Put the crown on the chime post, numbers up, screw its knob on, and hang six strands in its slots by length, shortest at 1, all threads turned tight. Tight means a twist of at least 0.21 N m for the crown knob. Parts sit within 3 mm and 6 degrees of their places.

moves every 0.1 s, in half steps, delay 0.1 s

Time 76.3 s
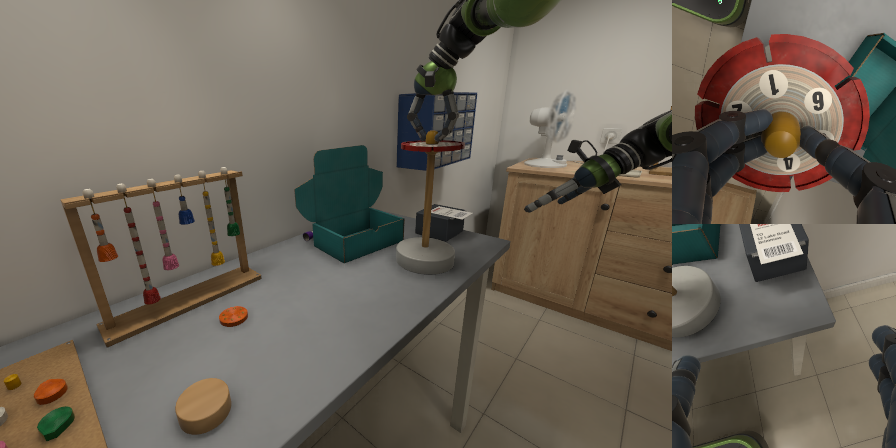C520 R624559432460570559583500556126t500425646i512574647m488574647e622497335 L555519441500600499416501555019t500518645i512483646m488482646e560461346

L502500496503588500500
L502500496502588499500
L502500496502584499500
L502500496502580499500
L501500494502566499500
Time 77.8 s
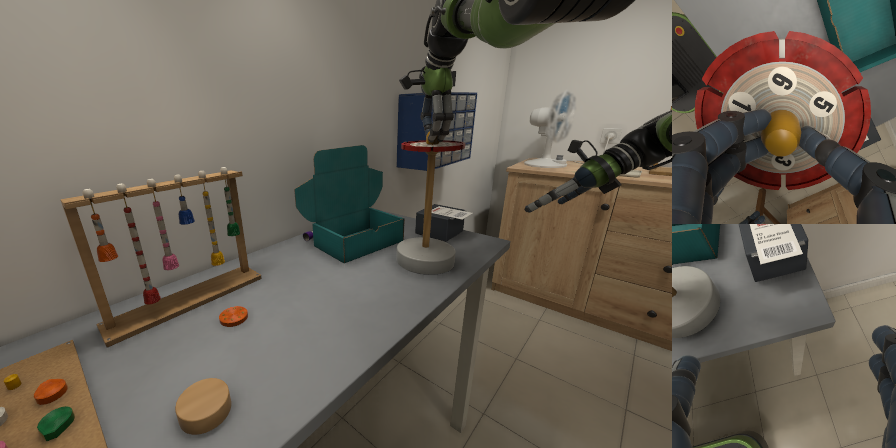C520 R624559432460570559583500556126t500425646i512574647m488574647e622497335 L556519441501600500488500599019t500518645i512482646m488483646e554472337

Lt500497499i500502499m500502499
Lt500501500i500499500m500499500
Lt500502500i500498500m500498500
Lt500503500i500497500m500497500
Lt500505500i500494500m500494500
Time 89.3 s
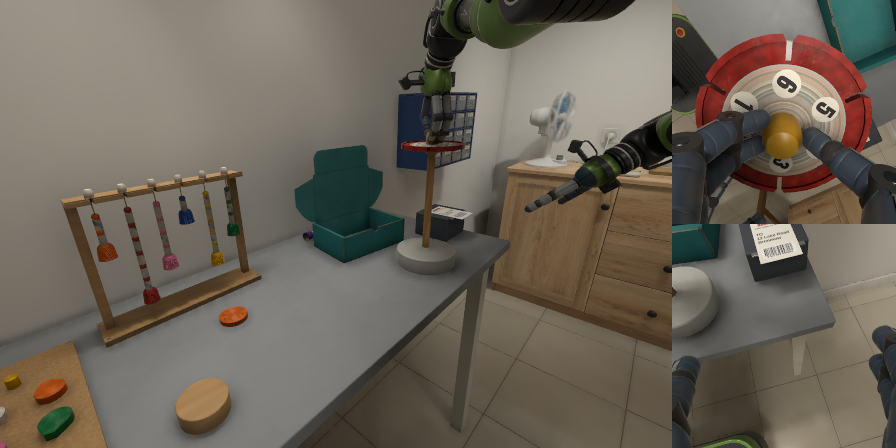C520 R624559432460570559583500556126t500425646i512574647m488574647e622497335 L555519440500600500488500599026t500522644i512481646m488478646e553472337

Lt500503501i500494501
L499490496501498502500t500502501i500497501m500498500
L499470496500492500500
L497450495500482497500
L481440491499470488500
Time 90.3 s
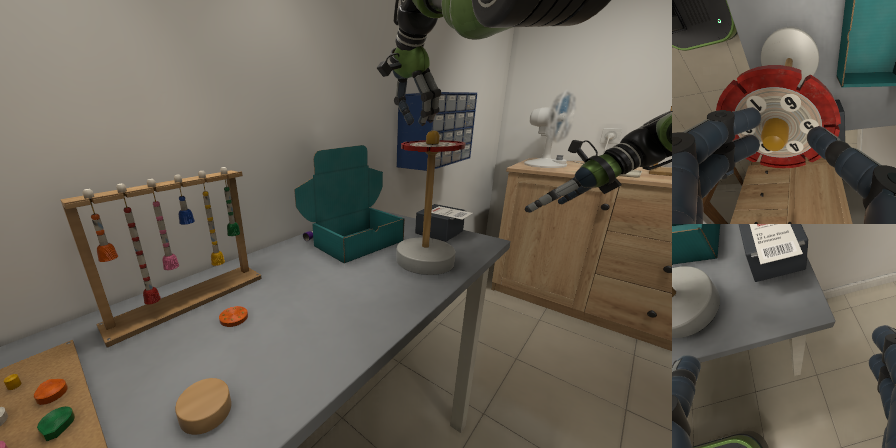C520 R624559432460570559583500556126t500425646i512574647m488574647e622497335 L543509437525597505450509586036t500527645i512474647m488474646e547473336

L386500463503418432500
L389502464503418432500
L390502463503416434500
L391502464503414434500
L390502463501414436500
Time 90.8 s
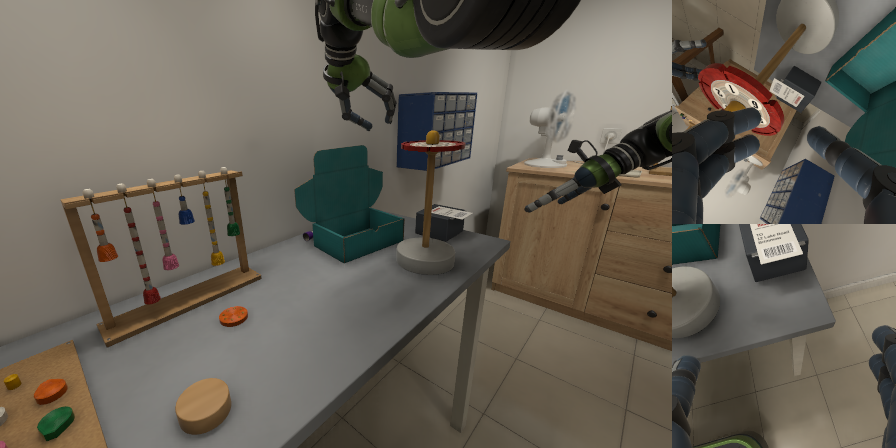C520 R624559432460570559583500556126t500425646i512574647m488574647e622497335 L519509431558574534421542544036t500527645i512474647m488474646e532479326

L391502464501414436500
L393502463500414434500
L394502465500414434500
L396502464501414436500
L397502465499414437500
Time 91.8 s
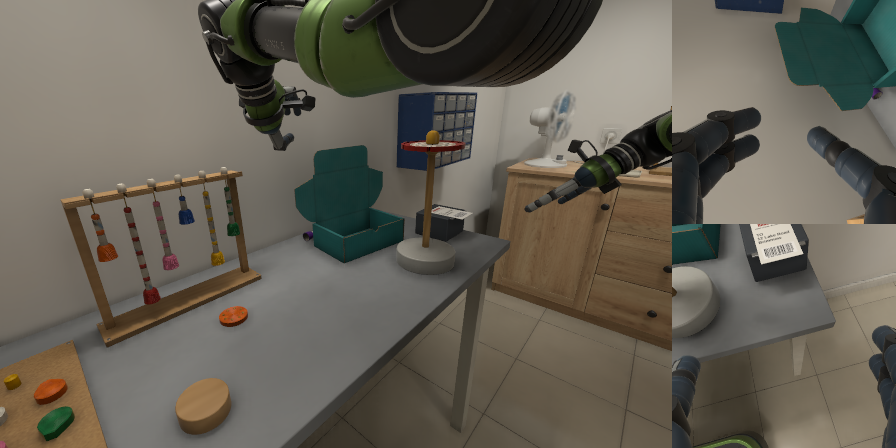C520 R624559432460570559583500556126t500425646i512574647m488574647e622497335 L473509419515529594493596471036t500527645i512474647m488474646e522487306

L400504470497414433500
L404510472496416432500
L403516473496416432500
L405524474496418432500
L405530474496418432500
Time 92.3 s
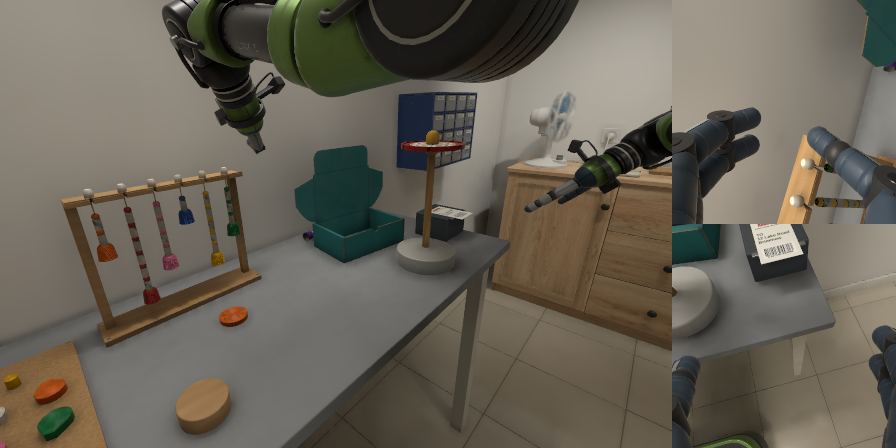C520 R624559432460570559583500556126t500425646i512574647m488574647e622497335 L451511414471536589555582484036t500527645i512474647m488474646e518486305

L405532474496418429500
L404534475496418429500
L407534475496420432500
L415530477495428437500
L436522482495444452500
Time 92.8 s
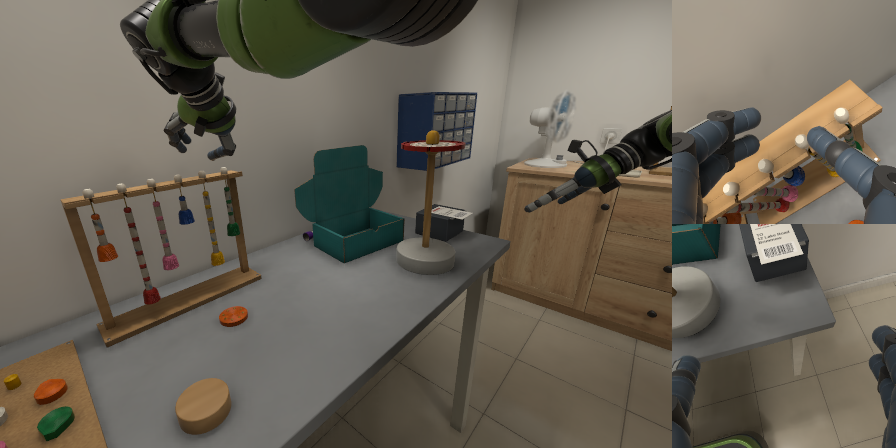C520 R624559432460570559583500556126t500425646i512574647m488574647e622497335 L430519408450560562586544526036t500527645i512474647m488474646e508479310

L456514487497462468500
L480506492498480484500
hold
hold
hold
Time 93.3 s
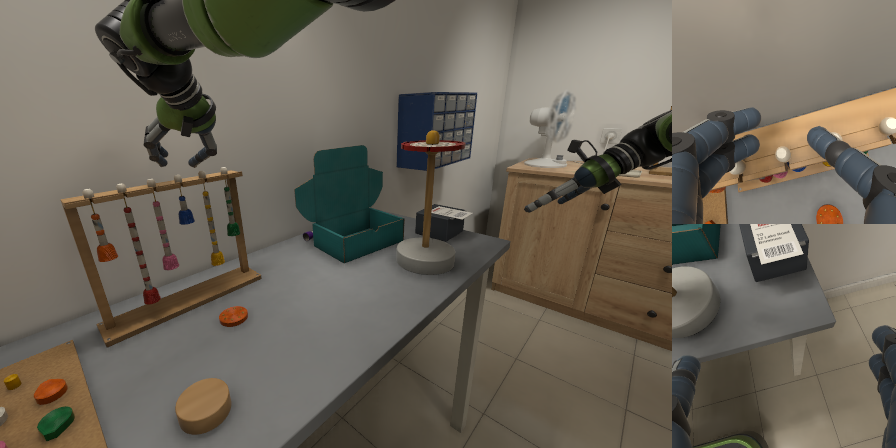C520 R624559432460570559583500556126t500425646i512574647m488574647e622497335 L422522406450571550585529545036t500527645i512474647m488474646e501472314

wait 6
L502498499
hold
hold
L500516490500498500500t500495500i500505500m500505500
L497534482
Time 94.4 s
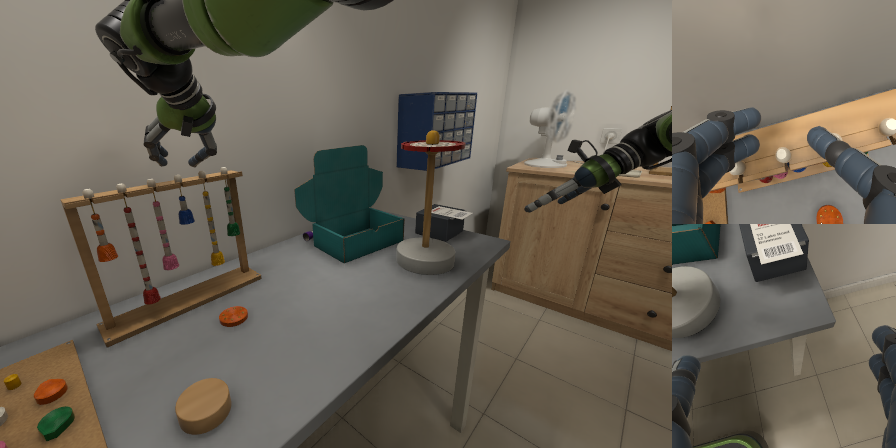C520 R624559432460570559583500556126t500425646i512574647m488574647e622497335 L422522406450571550585529545035t500526645i512474647m488474646e501472314

L497540482t500495500i500505500
L499530488t500495500i500505500m500505500
L501518494i500504500
Lt500497499i500503499
Lt500491497i500508498m500507498
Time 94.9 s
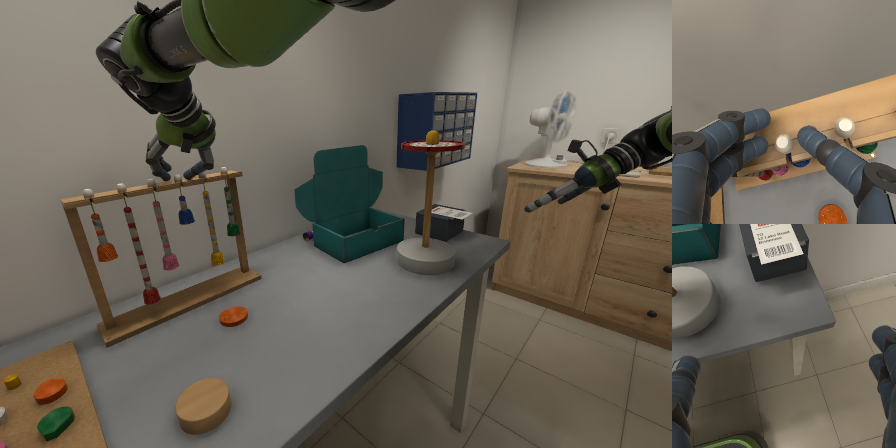C520 R624559432460570559583500556126t500425646i512574647m488574647e622497335 L421528404449571549584529545020t500519645i512482647m488481646e500472313

Lt500486494i500511496m500511496
Lt500489496i500509497m500509497
Lt500507503i500495502m500497502
Lt500510504m500496502
Lt500511504m500496502
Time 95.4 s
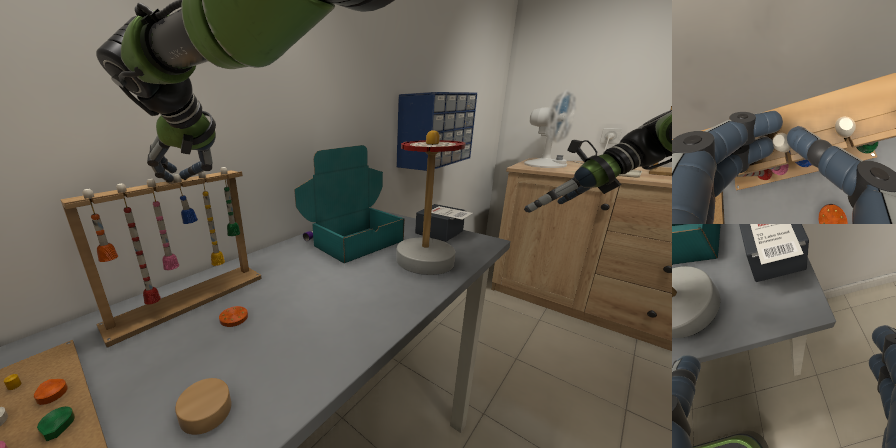C520 R624559432460570559583500556126t500425646i512574647m488574647e622497335 L421529404449571549584529545010t500513644i512488645m488485646e500472313

Lt500506502m500498501
hold
Lt500504501m500501499
hold
Lt500496501i500505500m500506500
L502500499t500496500m500505500
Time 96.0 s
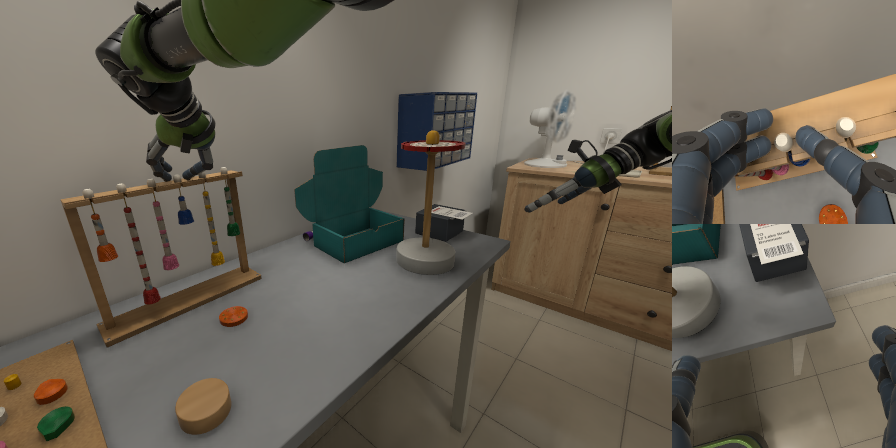C520 R624559432460570559583500556126t500425646i512574647m488574647e622497335 L421528404449571549584529545018t500518645i512483647m488483646e500472313

Lt500495500i500505500m500505500
L499500498t500494500i500505500m500506500
Lt500499500i500505500m500501500
Lt500501500i500505500
Li500505500m500500499
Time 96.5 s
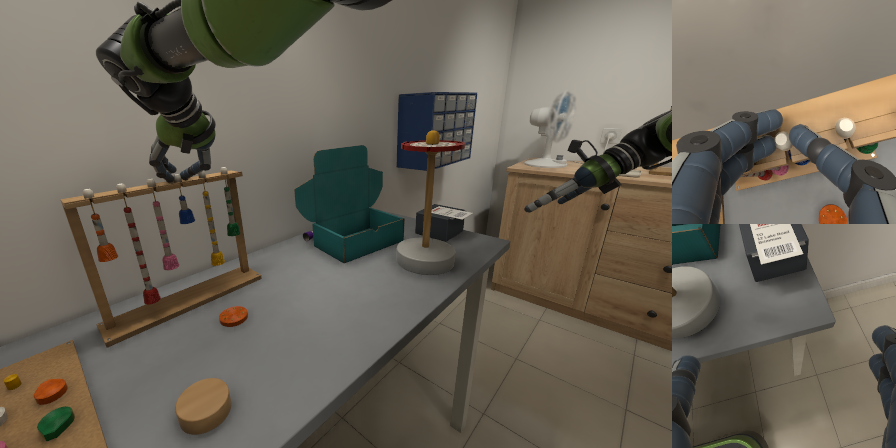C520 R624559432460570559583500556126t500425646i512574647m488574647e622497335 L421529404449571549584529545007t500513646i512491647m488487648e500472313

Lt500495499i500501499m500505499
L503494498t500492497i500502498m500507498
L507484495t500491497i500502498m500508498
L514478488t500495498i500501499m500507497
L526482474t500498500i500499501m500506498
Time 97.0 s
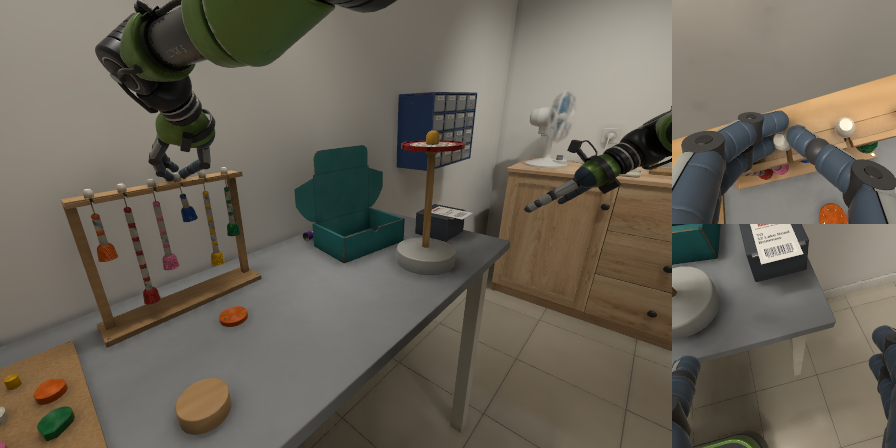C520 R624559432460570559583500556126t500425646i512574647m488574647e622497335 L421528404449571549584529545003t500510645i512495645m488487648e501472313

L546490460
L565494454500504500500t500498499
L589494464501508502500t500496499
L610492489501516502500t500496498i500501499m500506498
L625492510500522503500t500495498m500507497
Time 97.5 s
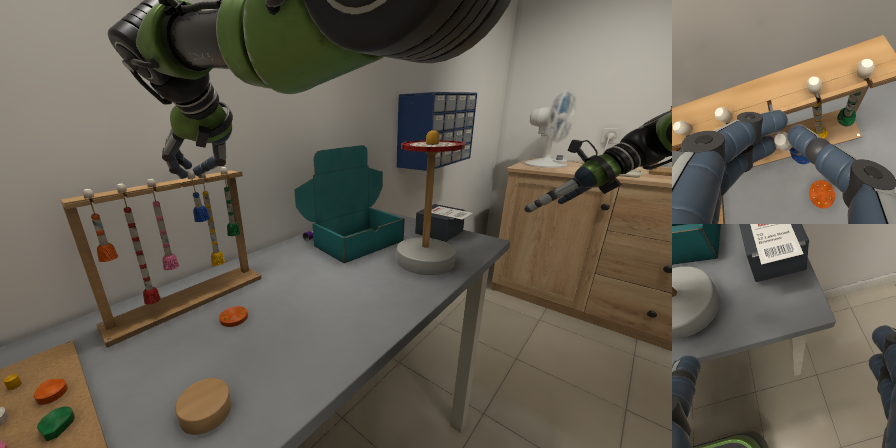C520 R624559432460570559583500556126t500425646i512574647m488574647e622497335 L434526397450571551585529543004t500511646i512494646m488487647e510482305

L631490522500524503500
L632490524500526503500t500494498i500501500m500508497
L632488524500526503500
L632488524500526503500
L632488524498526501500i500501499
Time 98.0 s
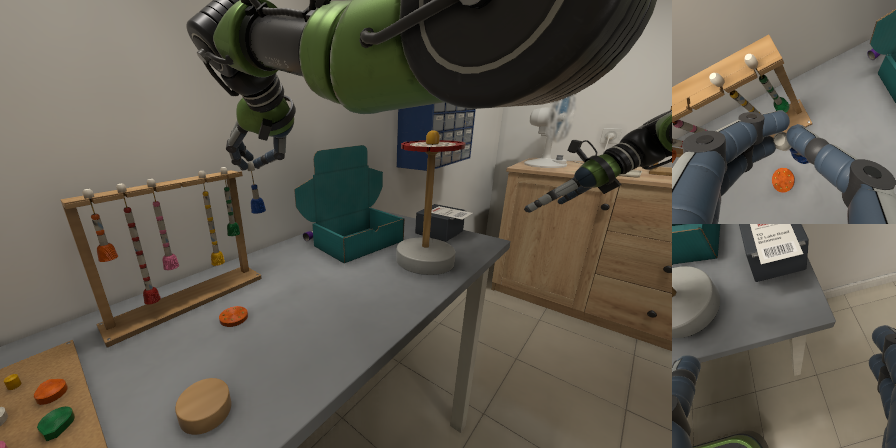C520 R624559432460570559583500556126t500425646i512574647m488574647e622497335 L462524401459570558591531527003t500511646i512495645m488487647e524490300

L631490522498524501500
L631490522498524501500t500496498
L631488522500526503500i500499500m500507497
L632488524500526503500t500497499i500498501m500507498
L632488524500526503500t500498499i500497501m500506498
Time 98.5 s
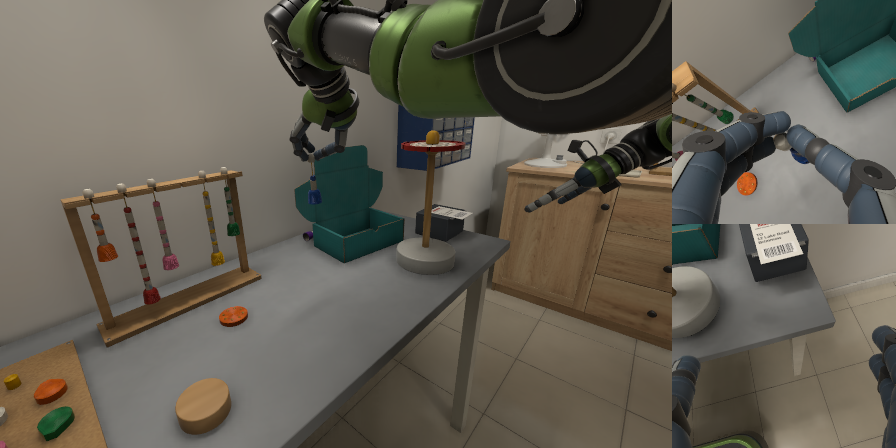C520 R624559432460570559583500556126t500425646i512574647m488574647e622497335 L490521407468570564594533510003t500511645i512496644m488487647e534494297

L632490524498526501500i500498501
L631488522498526501500t500497499
L631488522500526503500
L631490522500526503500
L631488522501526502500
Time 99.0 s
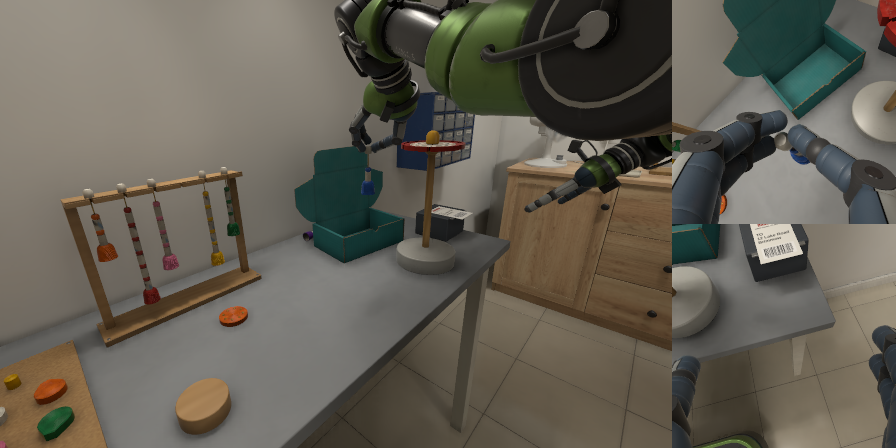C520 R624559432460570559583500556126t500425646i512574647m488574647e622497335 L519519412479570568593536492004t500512646i512494645m488487647e541495296

L625488521500524500500
L615490521500522500500
L595492516498518501500
L567494511500514500500
L541494506500510500500
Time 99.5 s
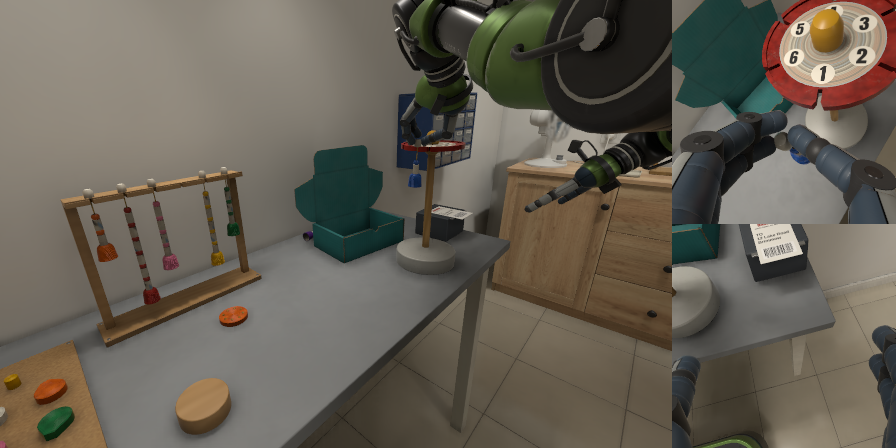C520 R624559432460570559583500556126t500425646i512574647m488574647e622497335 L543518417489570570590537477004t500512646i512494646m488487647e546494299

hold
hold
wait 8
L499500496
hold
hold
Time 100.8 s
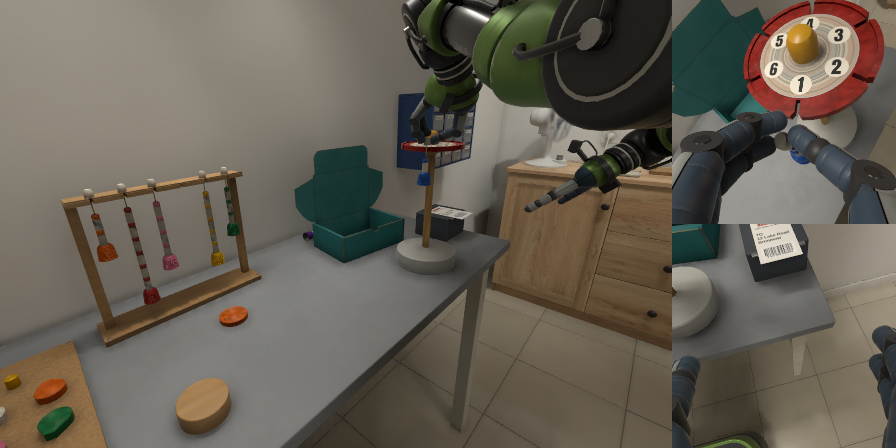C520 R624559432460570559583500556126t500425646i512574647m488574647e622497335 L547517418492570571589536474004t500512646i512494646m488487647e547494300

hold
L508496511
L517496524
L520496532
L518500529
L514500527
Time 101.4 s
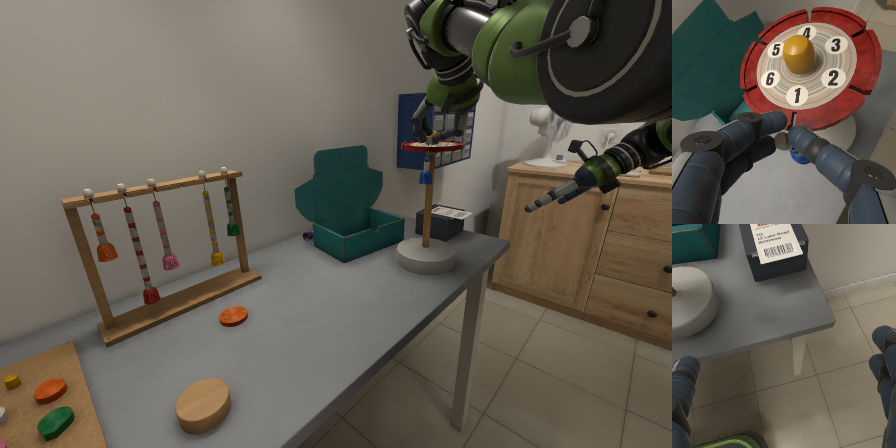C520 R624559432460570559583500556126t500425646i512574647m488574647e622497335 L549517421492570571589536474004t500512646i512494646m488487647e547493303

L512502524
L509504516
L506510508
hold
hold
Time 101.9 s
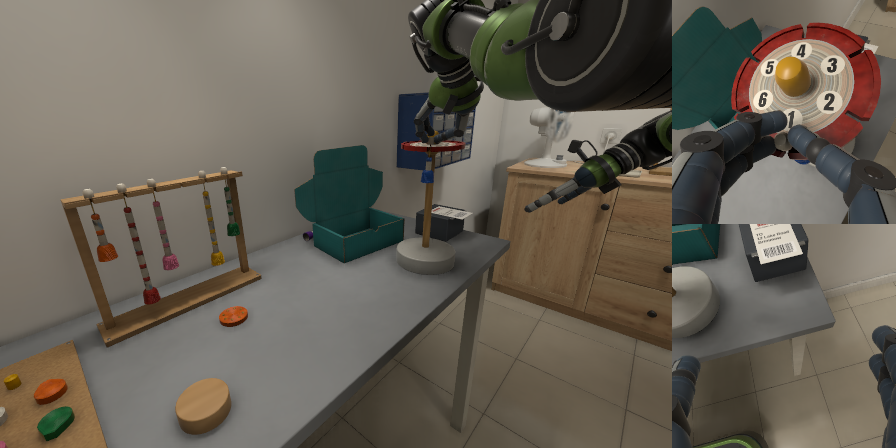C520 R624559432460570559583500556126t500425646i512574647m488574647e622497335 L551518426492570571589536474004t500512646i512494646m488487647e548491307

hold
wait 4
Lt500498499m500503499
Lt500501500m500501500
Lt500502500i500498500m500498500
Lt500503500i500497500m500497500
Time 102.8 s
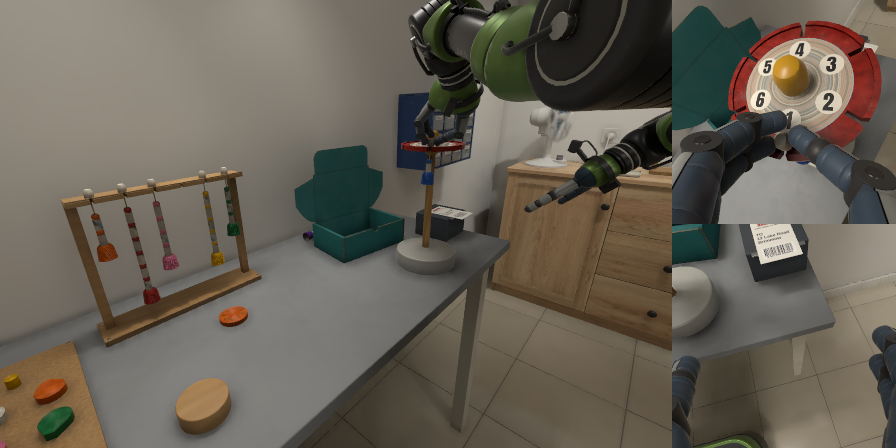C520 R624559432460570559583500556126t500425646i512574647m488574647e622497335 L552519426492570571589536474005t500512646i512494646m488487647e548491307

Lt500503500i500495500m500496500
Lt500504500i500492501m500495500
Lm500498500
Lt500503500i500495501m500500499
hold
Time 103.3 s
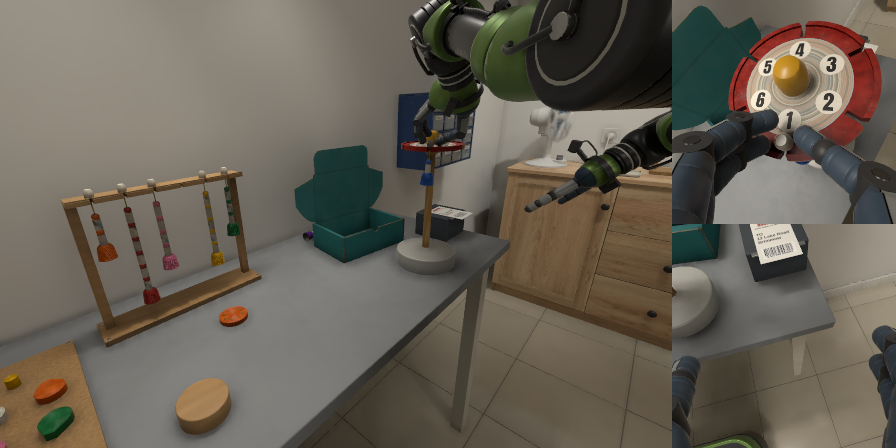C520 R624559432460570559583500556126t500425646i512574647m488574647e622497335 L551519426492570571589536474015t500516646i512486646m488482648e548491307

Li500498500
Lt500502500
hold
L500486497t500502500
L500464497t500502500
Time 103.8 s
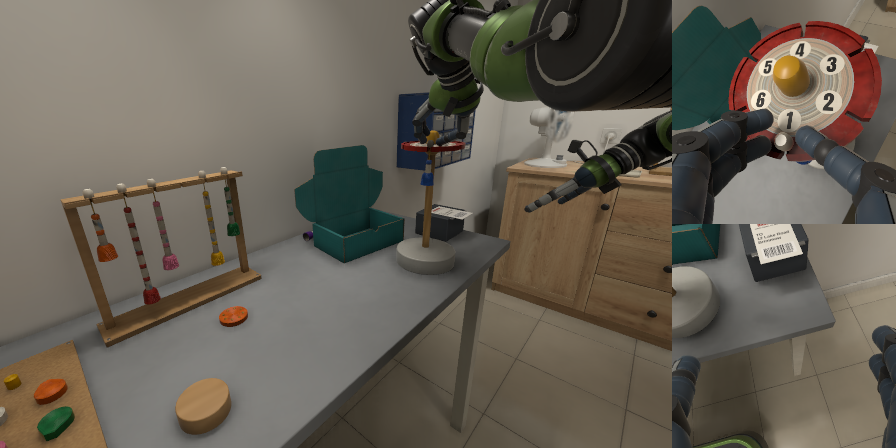C520 R624559432460570559583500556126t500425646i512574647m488574647e622497335 L551519426492570571589536474018t500518645i512483646m488483647e548491307

L488444494500498500500
L469440488500494500500t500499500
L436454479502488499500
L404476468502482499500
L380496458502478499500
